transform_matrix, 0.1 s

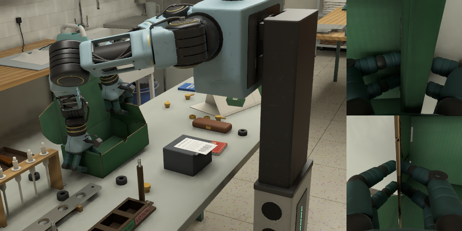R 468 -17 131, 0 -35 -94, 1 94 -35, 0, tips 19 -17 129, 19 -1 128, -19 -2 127, -19 -17 130. L 472 196 1, -6 1 -100, 1 100 1, 3, tips 19 10 107, 19 -9 108, -19 -10 108, -19 9 108. Base. Camera -419 1114 662, 48 -80 -36, -86 -50 -4
right matrix: -1.000 0.011 0.002 0.468 0.009 0.938 -0.346 -0.017 -0.005 -0.346 -0.938 0.131; gripper: 0.000; thumb: 0.019 -0.017 0.129; index: 0.019 -0.001 0.128; middle: -0.019 -0.002 0.127; ring: -0.019 -0.017 0.130
left matrix: -0.998 0.009 -0.057 0.472 0.009 1.000 0.009 0.196 0.057 0.009 -0.998 0.001; gripper: 0.003; thumb: 0.019 0.010 0.107; index: 0.019 -0.009 0.108; middle: -0.019 -0.010 0.108; ring: -0.019 0.009 0.108
base: 0.000 0.000 0.000

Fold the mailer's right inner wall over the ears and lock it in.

right matrix: -1.000 0.006 0.000 0.468 0.006 0.939 -0.343 -0.017 -0.002 -0.343 -0.939 0.130; gripper: 0.005; thumb: 0.019 -0.028 0.133; index: 0.019 0.010 0.132; middle: -0.019 0.009 0.131; ring: -0.019 -0.023 0.133
left matrix: -0.996 0.009 -0.084 0.470 0.007 1.000 0.029 0.197 0.084 0.028 -0.996 -0.008; gripper: 0.000; thumb: 0.019 0.000 0.099; index: 0.019 0.006 0.095; middle: -0.019 0.005 0.095; ring: -0.019 -0.005 0.094
